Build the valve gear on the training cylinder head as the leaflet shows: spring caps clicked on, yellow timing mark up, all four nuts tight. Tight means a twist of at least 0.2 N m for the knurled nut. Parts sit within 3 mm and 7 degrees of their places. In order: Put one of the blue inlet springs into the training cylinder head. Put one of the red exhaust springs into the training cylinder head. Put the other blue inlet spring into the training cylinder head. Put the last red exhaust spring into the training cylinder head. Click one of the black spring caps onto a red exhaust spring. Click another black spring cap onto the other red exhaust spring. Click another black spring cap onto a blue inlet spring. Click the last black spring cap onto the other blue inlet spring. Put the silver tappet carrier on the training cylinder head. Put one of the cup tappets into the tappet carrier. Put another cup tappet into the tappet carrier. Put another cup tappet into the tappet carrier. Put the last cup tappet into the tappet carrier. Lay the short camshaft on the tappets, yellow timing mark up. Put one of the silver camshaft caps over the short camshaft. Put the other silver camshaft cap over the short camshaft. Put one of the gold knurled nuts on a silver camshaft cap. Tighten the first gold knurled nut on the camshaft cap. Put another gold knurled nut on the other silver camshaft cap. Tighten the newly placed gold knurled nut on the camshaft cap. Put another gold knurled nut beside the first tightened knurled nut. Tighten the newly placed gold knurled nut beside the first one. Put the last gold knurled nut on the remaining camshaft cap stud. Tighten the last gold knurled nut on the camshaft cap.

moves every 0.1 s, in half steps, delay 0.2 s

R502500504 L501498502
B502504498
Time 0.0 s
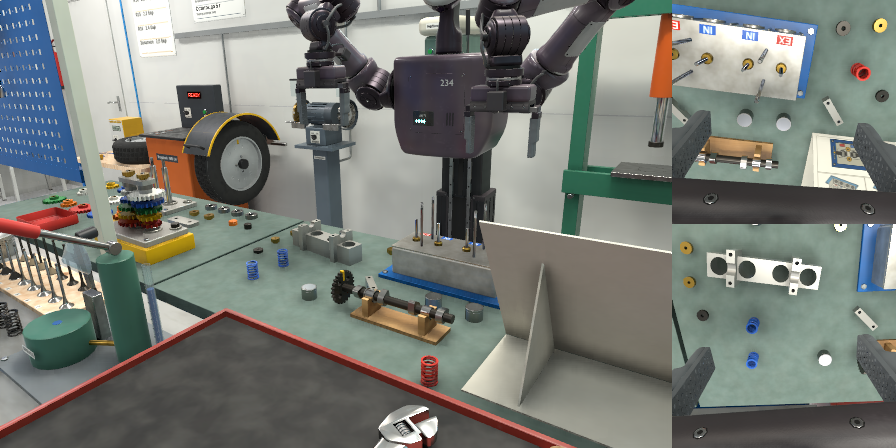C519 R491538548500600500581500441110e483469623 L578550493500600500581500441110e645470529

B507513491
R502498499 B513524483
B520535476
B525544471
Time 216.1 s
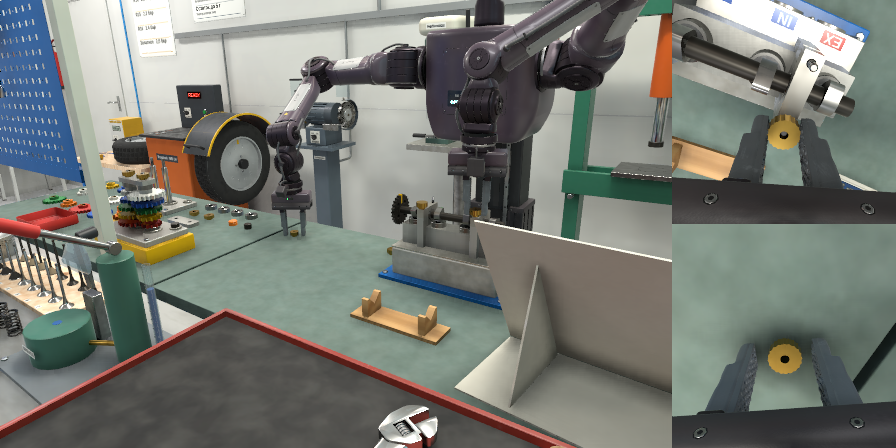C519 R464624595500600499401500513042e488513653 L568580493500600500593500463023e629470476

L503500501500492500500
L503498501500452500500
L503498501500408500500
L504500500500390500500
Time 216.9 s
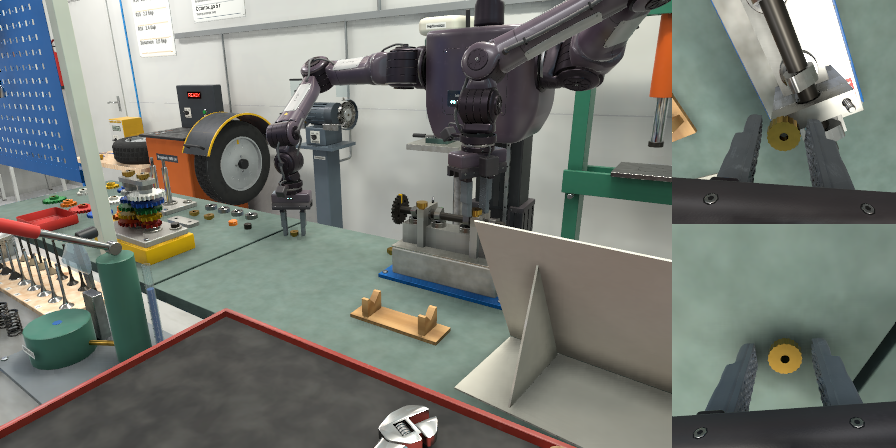C519 R464624595500600499401500513042e488513653 L567580493500600500592500540033e630475473

L503500501498386501500
L504500500500386500500e503518492
L504498500501386502500
L503498501498386501500
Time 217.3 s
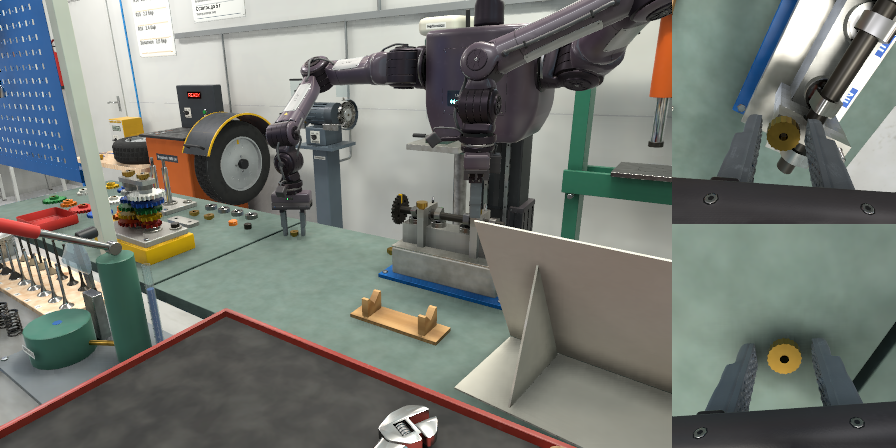C519 R464624595500600499401500513042e488513653 L567580493500600500528500596033e631479471

L503500501498388501500e497516493
L503500501500388500500
L503500503500386500500
L503500501500386500500e500512496
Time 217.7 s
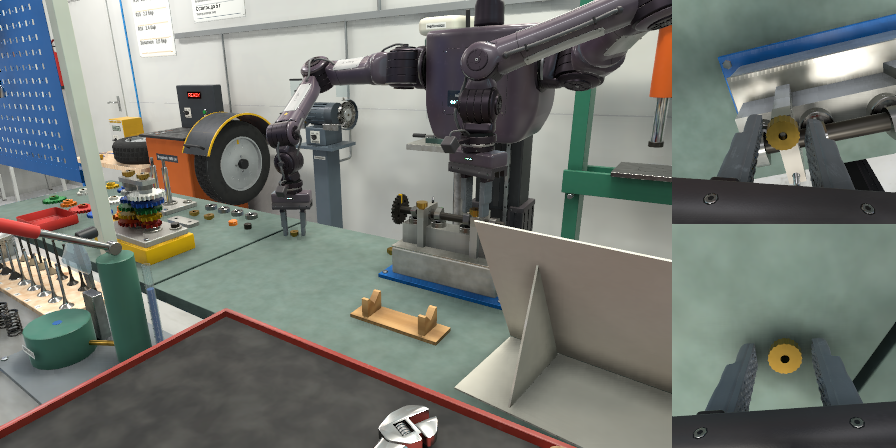C519 R464624595500600499401500513042e488513653 L567580493500600499445500583033e632483469

L504498500500386500500e498498501
L503498501498386501500e496494502
L503500501498386501500
L503500501500386500500e498510496
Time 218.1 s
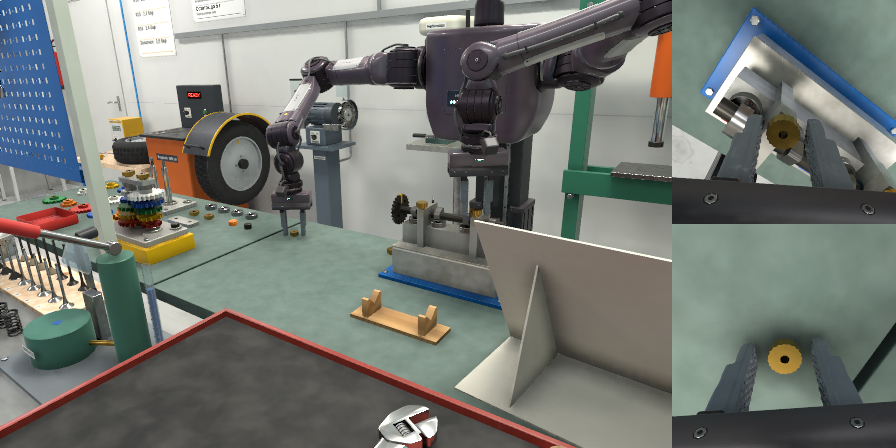C519 R464624595500600499401500513042e488513653 L567580493500600500400500500033e632485469

L502498499501386502500e497492503
L504498498500386500500e497490503
L504498500500386500500
L503500503500386500500e497508497
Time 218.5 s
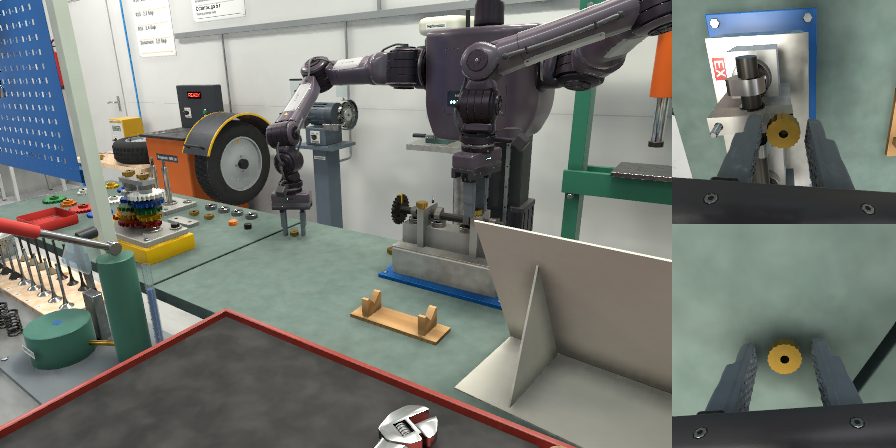C519 R464624595500600499401500513042e488513653 L567580493500600500435500424033e632485469

L503500501500388500500e495492502
L503500501500388500500
L503498501498394501500e498510496
L504498500498434501500
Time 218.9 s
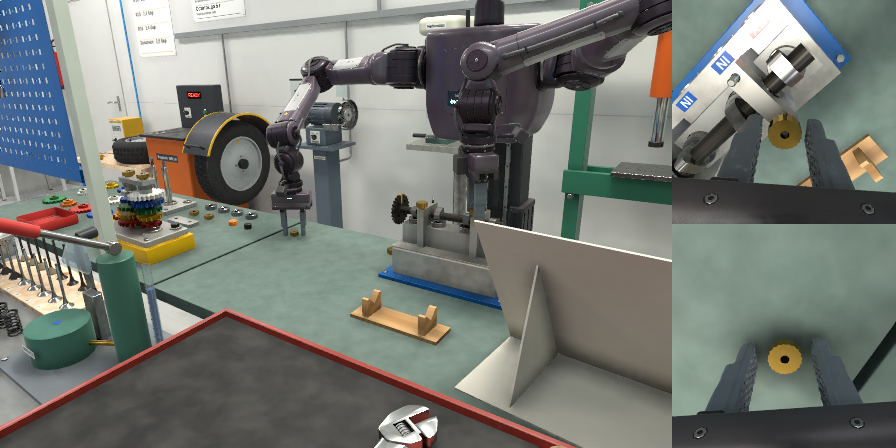C519 R464624595500600499401500513042e488513653 L567580493500600500516500401033e632485469

L504500500500478500500
L503500501
hold
L503498501501500502467
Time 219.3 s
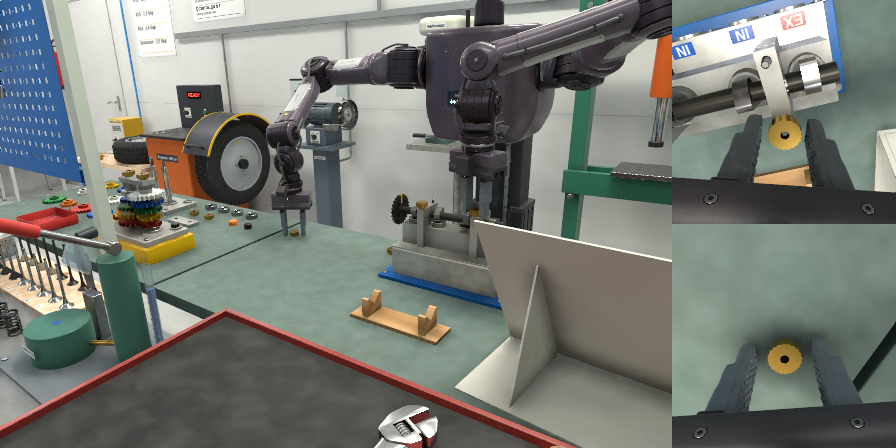C519 R464624595500600499401500513042e488513653 L568580493500600499554499416033e632486468

hold
L504500500500500500500
hold
hold
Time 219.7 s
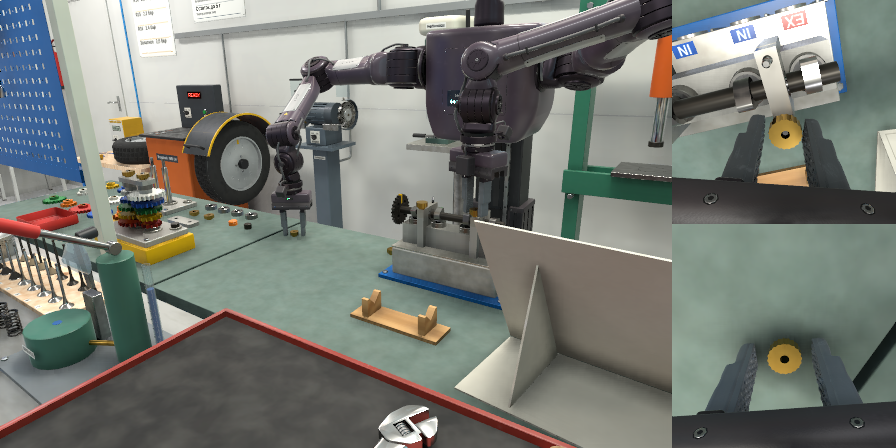C519 R464624595500600499401500513042e488513653 L568580493500600500554500416024e633487468

hold
L503500501500508500500
L503500501500548500500
L503500501500592500500e494482507
L503500501500610500500
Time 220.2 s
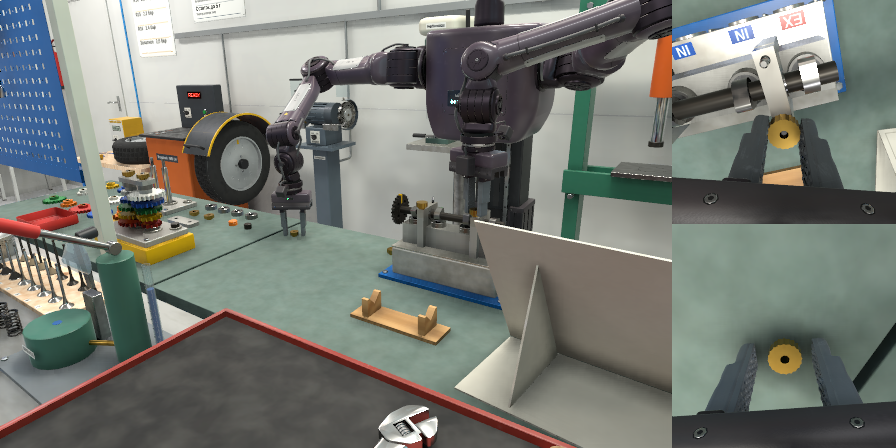C519 R464624595500600499401500513042e488513653 L568580493500600500552500414023e632486468

L503500501500612500500
L503500501500614500500e493482508
L503500501500614500500
L503500501500614500500
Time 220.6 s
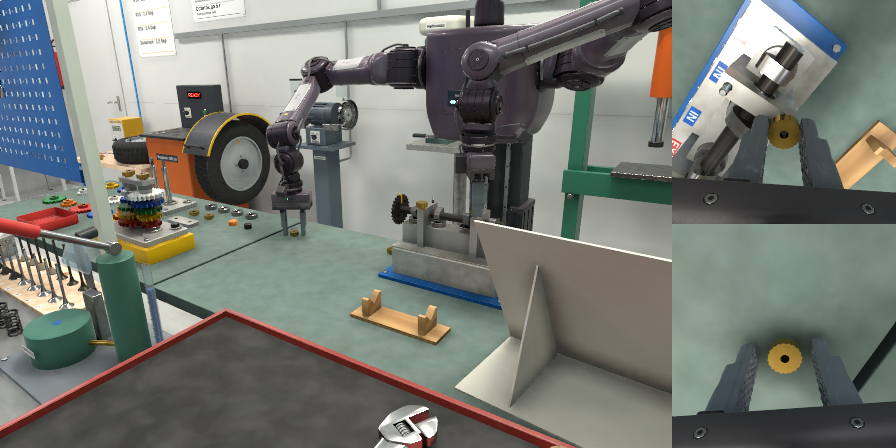C519 R464624595500600499401500513042e488513653 L568580493500600500478500402023e632483469

L503500501499614498500e489482509
L503500501499614498500
L503500501500614500500e490480511
L503500501500614500500
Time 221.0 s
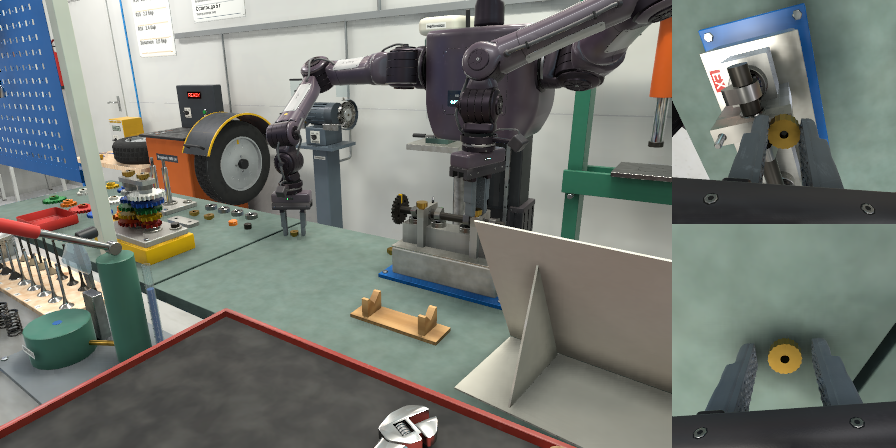C519 R464624595500600500401500513042e488513653 L568580493500600500411500454023e631479471

L503500501500614500500
L503500501500614500500e488482512
L503500501500614500500
L503500501499614498500e491496504
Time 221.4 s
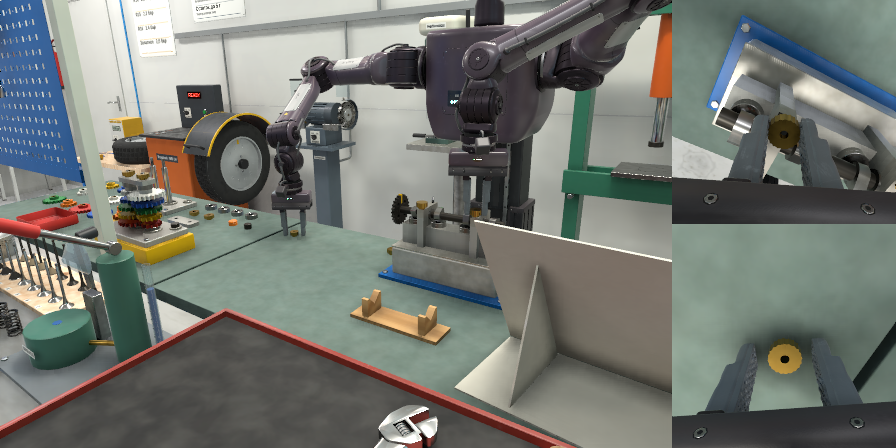C519 R464624595500600499401500513042e488513653 L568580493500600500408500539023e630475473

L503500501499614498500
L501500502500614500500
L501500502500614500500e495504498
L501500502500614500500
